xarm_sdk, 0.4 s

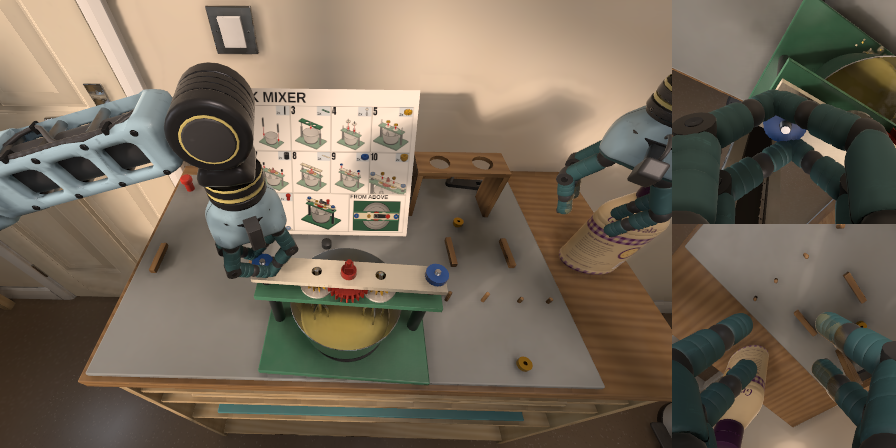R 412 -334 1125, 0 -1 -100, 65 76 0, 40, tips 18 -28 131, 19 28 131, -19 28 131, -19 -28 131. L 370 105 1060, 0 0 -100, 45 -89 0, 0, tips 20 -1 124, 19 -7 129, -19 0 124, -19 7 129. Base. Head 0 50. Camera 131 2 1428, 64 0 -77, 0 -100 0
right.set_servo_cartesian([412.2, -333.9, 1124.9, -179.9, 0.4, 139.6])
right.set_gripper_position(302)
right.move_thumb(18.2, -27.7, 131.1)
right.move_index(18.6, 28.2, 130.9)
right.move_middle(-18.6, 28.4, 131.1)
right.move_ring(-18.6, -27.9, 131.1)
left.set_servo_cartesian([369.9, 104.7, 1060.1, 179.9, 0.1, 26.8])
left.set_gripper_position(0)
left.move_thumb(19.7, -1.1, 124.0)
left.move_index(18.6, -6.5, 128.6)
left.move_middle(-18.6, 0.2, 124.3)
left.move_ring(-18.6, 7.2, 128.7)
base.move(0.0, 0.0, 0.0)
head.move(0.1, 50.0)

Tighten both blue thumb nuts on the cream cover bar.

right.set_servo_cartesian([412.3, -335.4, 1124.5, -180.0, 0.3, 139.6])
right.set_gripper_position(303)
right.move_thumb(18.2, -27.5, 131.3)
right.move_index(18.6, 28.8, 130.9)
right.move_middle(-18.6, 28.4, 131.2)
right.move_ring(-18.6, -28.0, 131.0)
left.set_servo_cartesian([369.3, 101.2, 1058.2, 180.0, 0.2, 26.8])
left.set_gripper_position(3)
left.move_thumb(18.6, 9.9, 129.3)
left.move_index(18.6, -6.4, 129.2)
left.move_middle(-18.6, -8.6, 129.1)
left.move_ring(-18.6, 8.2, 129.0)
